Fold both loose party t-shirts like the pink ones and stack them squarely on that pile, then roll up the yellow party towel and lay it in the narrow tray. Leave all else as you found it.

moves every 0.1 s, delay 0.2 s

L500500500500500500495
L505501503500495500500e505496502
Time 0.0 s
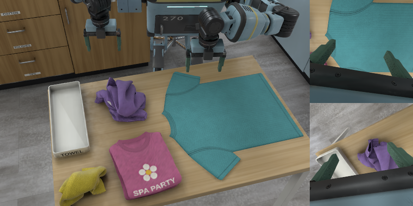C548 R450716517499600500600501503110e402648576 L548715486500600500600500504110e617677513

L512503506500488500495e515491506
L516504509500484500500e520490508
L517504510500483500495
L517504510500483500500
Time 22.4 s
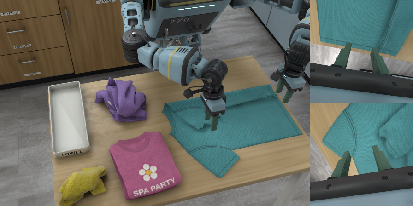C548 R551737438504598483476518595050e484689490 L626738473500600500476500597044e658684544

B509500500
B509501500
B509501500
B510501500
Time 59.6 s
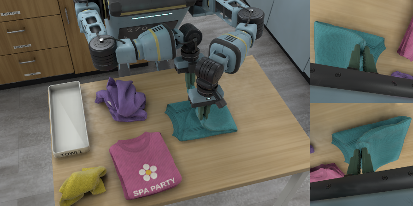C548 R536734481506597475597500524006e458686477 L546734444502600491403500476008e588680512

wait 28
R494506499501499497500 L495506499500500497500
R489512498501499494500 L489513498500500493500
R487515497501499492500 L486516498501500492500
R488515498501499492500 L488514498501500492500
R490514499501499493500 L491514498500499492500
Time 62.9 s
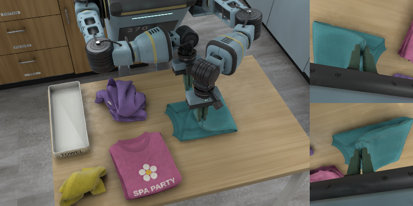C548 R534737481511596476597496525006e453689475 L544737443507599491403504476008e585680510

R491514499501499493500 L492514498500499492500
R492514498501499493500 L492513498500500492500
R492514498501499493500 L493513498501500493500
R493513499501499493500 L493514499501500493500
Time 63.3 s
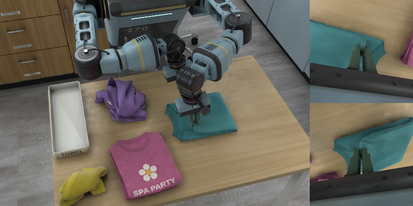C548 R528744480523595477595483526006e440697473 L539744442520598493405518475008e574683506

R494513499501499493500 L494514499501500493500
R495512499502499493500 L494513499501500493500
R495512498502499493500e480509501 L496512499501499493500
R496512499501499493500e483510502 L497512499501499493500
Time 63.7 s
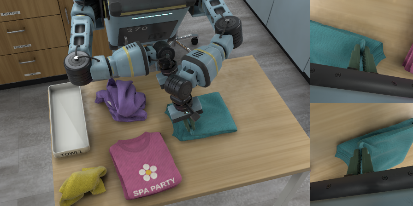C548 R526749479532592479593474527006e433702473 L536749442529596494407527475008e568685504

R497511499500499494500 L497512499500500494500
R499507500501499496500 L498507499500500496500
hold
R500501500500500500500
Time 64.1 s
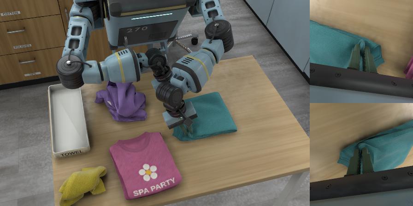C548 R524754479542589481589464528006e426707474 L534754441538592496410536475008e560689503

hold
hold
R500500500
hold
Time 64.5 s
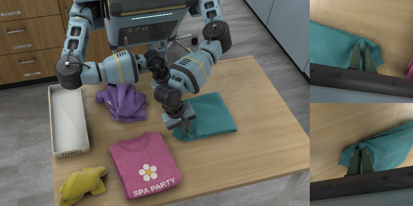C548 R524755478543588481589463528006e425708474 L534755441540592496411538475008e559689503

hold
R499500500500501505503 L498500500499501505504
R497500499499501511511 L497500499498501510510
R496500499499501513500 L497499498498500513500
R495500499499502512509 L495500499498500513508
R494500498500502512500 L493500499498501512500
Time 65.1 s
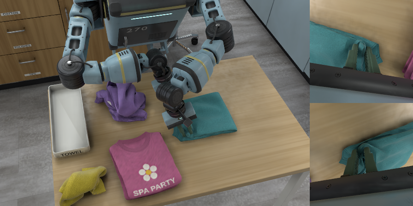C548 R523755478536591481591470527017e428706473 L533755441533594494408531475018e563689504

R493499497500501512500 L493500499498501512500
R490499498500501510500 L491499497499501509500
R487500497500501507504 L487499496500500506504
R482500495500500505500e491493499 L481500496500500505500
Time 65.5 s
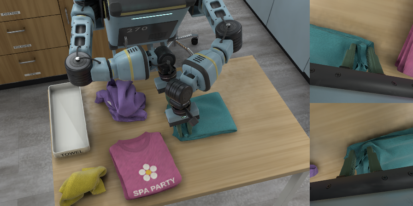C548 R521755478518596480596487525026e435701473 L531755440515598491404512475026e571689505

R479500494500500505500e487493499 L479500495499500505500
R481500495500501505500e488494499 L481499495499501505500
R485499497501501504512 L485499497500501504512
R491495498 L490496498500500502500
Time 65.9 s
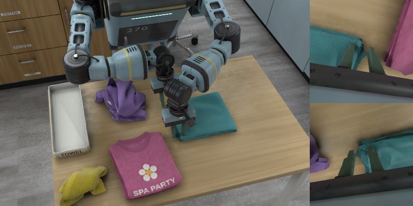C548 R513754476509597479597496525030e433699472 L524755439506599490403504475030e567691504

R495491499500500501510 L494491499500500501510
R497486500 L498485499
R499484499 L499483499
R499489499 L500489500
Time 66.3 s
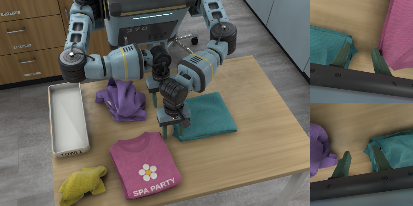C548 R509753475505598480597500524052e430697472 L519753438503599490403500476052e565691504

hold
L500500500
R501500500
R502500500 L501500500
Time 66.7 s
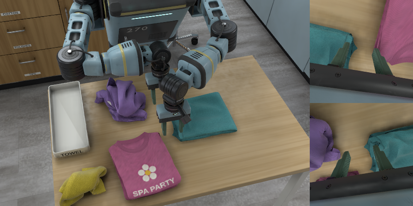C548 R508748475505598480597500524052e430694472 L519748437502599490403500476052e564688504

R506503501 L506503502
R511505502 L511506503
R514507502 L515507504
R514507502500500500503 L515506504500500500503
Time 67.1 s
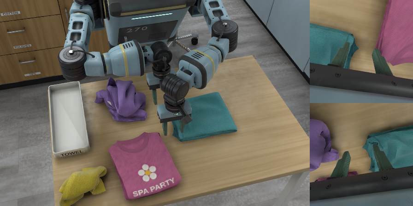C548 R511749475505598480597500524052e432695472 L521749438503599490403500476052e567689504

R513507502 L514506503
R512506502 L512506503
R508503501 L508504502
R503501500
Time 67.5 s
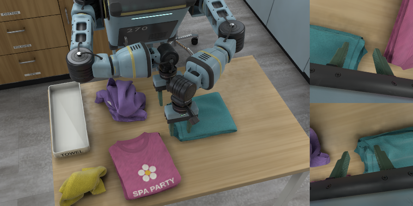C548 R516752476505598480597500524055e437697472 L526751439502599490403500476055e572690505

hold
hold
hold
hold
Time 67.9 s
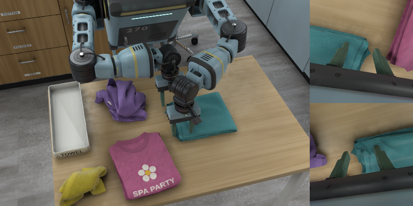C548 R517752476505598480597500524055e439697473 L528752440503599490403500476055e574690506

R500503500 L500504500
R500506500 L500507500
R500508500 L500508500
R500508500 L500508500
R500508500 L500508500
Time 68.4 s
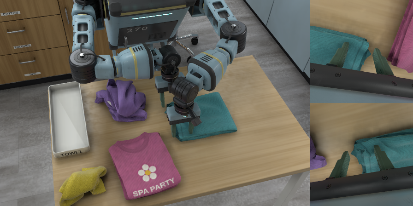C548 R517754476505598480597500524055e439698473 L528754440503599490403500476055e574691506

R500507500 L500508500
R500507500 L500508500
R500508500e500499500 L500508500
Re501499500
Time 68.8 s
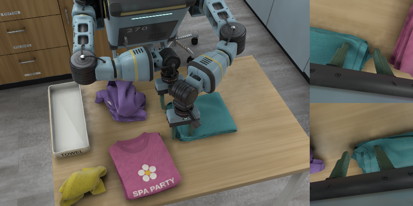C548 R517757476505598480597500524055e439700473 L528758440503599490403500476055e574693505

L500506500
hold
hold
hold
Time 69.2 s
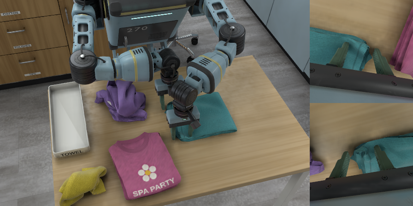C548 R518758476506598480597499524055e439700473 L528758440503599490403501476055e573693505

R499505499501500499500 L499505500501500498500
R499504499501499496500 L499505500501499496500
R499504500501499494500 L499505500501499494500
R500503500502500495494 L500504501502500494493
R500503500501500497500
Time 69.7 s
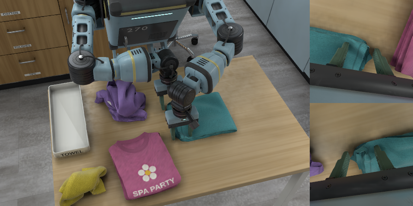C548 R517758476510598481597495525055e436701473 L528758440507599491403505476055e571693505

R501503500501499498490 L501503500501500499494
R501502500 L502503500
R501503500500500499493 L501503500500500499493
R502503500500500499500 L503503500500500499500
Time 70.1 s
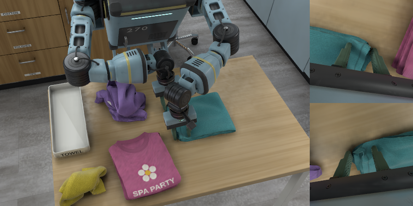C548 R518758476517597483596488525043e433703473 L528758440514599493404512476043e567692504

R503503500501500499494 L503504501500500499494
R504503501 L504504501501499499500
R504503501500500500494 L504504500501500499494
R504503501500500499500 L505504501
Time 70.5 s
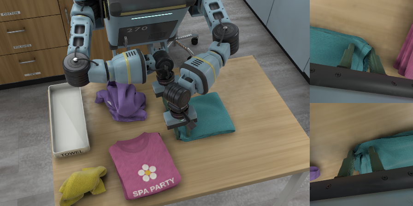C548 R519758476519597483596485525031e433703473 L529758440516598493404514476031e567692504

R503504500501500499494 L504504501500500499494
R504504500 L505504500
R504504501500500499494 L505505500501499499493
R503504501 L505505501501499499500
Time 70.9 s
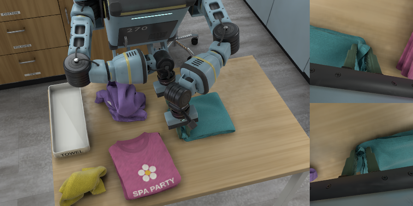C548 R520758477521596484595484525020e433704473 L531758441518598493404516476020e568692504

R502504500501499499493 L504505501501500498494
R503504500 L504505500
R502505501501500499495 L504505500500500499494
R501504501501500500495 L504505500500500499494
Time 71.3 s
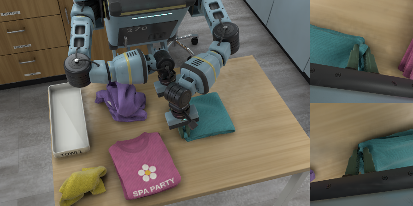C548 R522758477523596484595482526010e433704473 L532758441520598494405518476012e567692504

hold
R501505501
R501505501500500500500
hold
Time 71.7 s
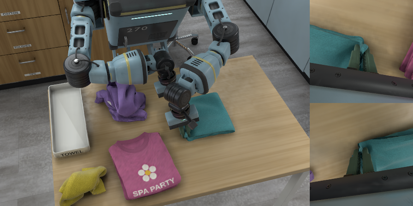C548 R522758477523596484595481526007e433704473 L532758441521598494405519476008e567692504

hold
hold
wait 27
R501498501500500503500 L503499500500500502500
R502491501500500505500 L504492500499500504500
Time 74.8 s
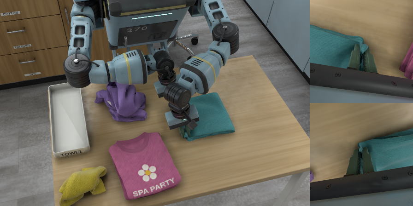C548 R522758477524596484595481526007e433705473 L532758441521598494405519476008e567692504

R504487501500500505500 L505487500499500505500
R504484501499501505500 L504485501499500505500
R502484501498501505500e514484500 L503483501498500505500
R502484501499500505500e512482500 L503483500498500505500
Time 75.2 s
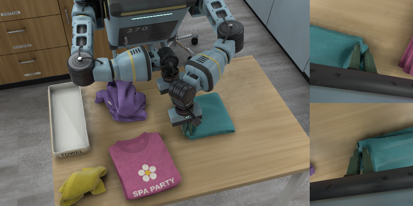C548 R523754477518597483596487526007e437702473 L534754441515599493404513476008e571690505

R503484500499501505500e513486501 L503484500499500505500
R503484501499501505500e512488501 L503485500499500505500
R502485501499500505500 L503484500499500505500
R502486501499500505500 L503485501499500505500
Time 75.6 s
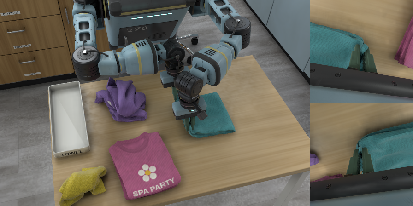C548 R524746478510598481597495524007e444694473 L535746441507599491403505476008e578686507

R502490500 L502490501e507494503
Le502496501
L499500499
hold
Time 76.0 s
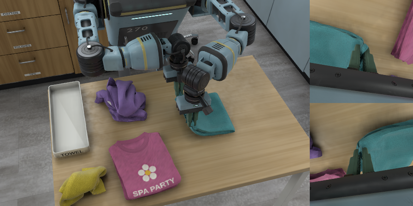C548 R525741478505598480597500524006e447691474 L536742442503599490403500476008e581684508

hold
hold
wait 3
R503492501 L503492501
R505483501500500501500 L506482501500500501500
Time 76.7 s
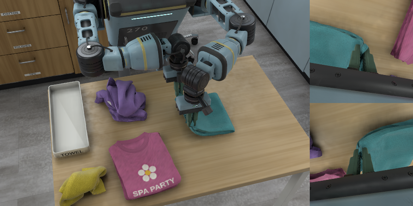C548 R525742478506598480597499524006e447691474 L536742442503599490403500476008e581684508

R507475501499499501500 L508475502500499502500
R507472501499498502500 L509472502500498502500
R507469501499497502500 L510469501500497502500
R506468501499497503500 L510468501500497502500
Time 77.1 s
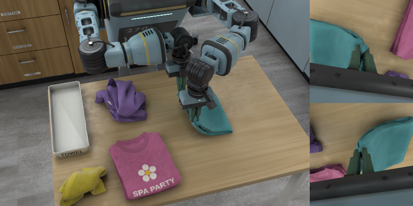C548 R528732478505598479597501526006e450686475 L539732442501599490403498474008e584679510

R505468500499497503500e510478505 L510467501499497503500
R504469499499497503500e508477506 L509469501499496503500e505491503
R503473498499496503500e506475507 L507472500500496503500e503487505
R500477498499496503500e504475507 L506478500500496503500
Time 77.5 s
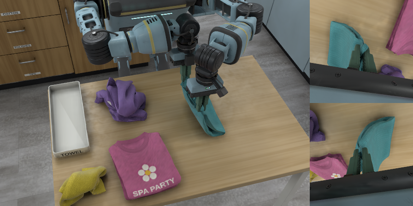C548 R530718478502598478595505531006e454677477 L543717443498599489405494469008e587674512

R497479496499495503500e501478506 L505478498499495504500
R495482494499493504500e499485504 L503482497499494504500
R492484490498491505500e496484504 L502483495499492505500
R490484488498490505500e493480505 L501484494499491505500
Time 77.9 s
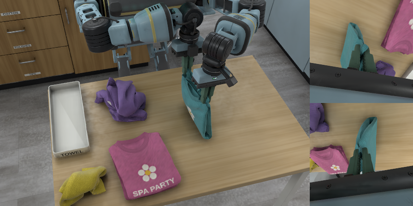C548 R530709477499597477593509537006e455669479 L545709442493599488407489464008e588670514

R488484485498488506500e491483504 L501485493499489505500
R486484483497487506500 L500484492498488506500
R485485481497486507500 L499485491497488507500
R484486479497485507500 L499486491497487506500
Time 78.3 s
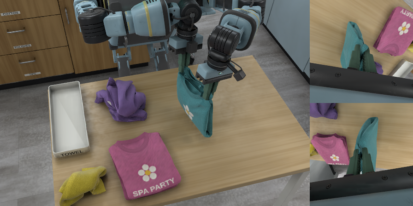C548 R525702471495596474584518551006e452662481 L545702440488598485415482451008e587668514

R483487478496485507500 L498487491496487506500
R483488477496485506500 L497488491496487506500
R484489477496485506500 L497489491496487506500
R484490478496485506500 L496490492496487505500
